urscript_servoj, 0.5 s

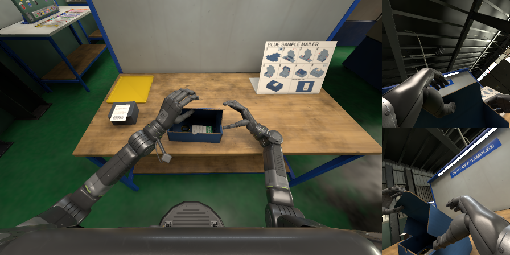R joints 11 12 9 84 115 -63 -40, 485 -157 978, 14 98 -14, 75 -2 66, 93, tips 15 -8 124, 21 101 125, 4 101 125, -13 101 122, -28 101 104. L joints 16 30 -38 119 21 6 11, 432 -7 1095, 65 -73 -21, -10 19 -98, 47, tips 16 -16 124, 21 -78 125, 4 -78 125, -12 -79 122, -28 -80 109. Torso joints 342. Base. Head 0 52. Camera 71 0 1427, 61 0 -79, 0 -100 0
servoj([0.1952, 0.2038, 0.1609, 1.4710, 2.0037, -1.1031, -0.7018]) # right
rq_move(7) # right
set_thumb([0.015, -0.008, 0.124]) # right
set_index([0.021, 0.101, 0.125]) # right
set_middle([0.004, 0.101, 0.125]) # right
set_ring([-0.013, 0.101, 0.122]) # right
set_little([-0.028, 0.101, 0.104]) # right
servoj([0.2857, 0.5230, -0.6632, 2.0833, 0.3721, 0.0967, 0.1981]) # left
rq_move(130) # left
set_thumb([0.016, -0.016, 0.124]) # left
set_index([0.021, -0.078, 0.125]) # left
set_middle([0.004, -0.078, 0.125]) # left
set_ring([-0.012, -0.079, 0.122]) # left
set_little([-0.028, -0.080, 0.109]) # left
set_torso([0.342])
set_base([0.000, 0.000, 0.0000])
set_head([-0.0006, 0.9012])

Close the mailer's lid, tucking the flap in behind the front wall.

servoj([0.1878, 0.2090, 0.0654, 1.4863, 2.0374, -1.0216, -0.7381]) # right
rq_move(8) # right
set_thumb([0.015, -0.007, 0.124]) # right
set_middle([0.004, 0.100, 0.125]) # right
servoj([0.2599, 0.5287, -0.6638, 2.0884, 0.3649, 0.1144, 0.1900]) # left
set_thumb([0.015, -0.016, 0.124]) # left
set_index([0.021, -0.079, 0.125]) # left
set_ring([-0.012, -0.078, 0.122]) # left
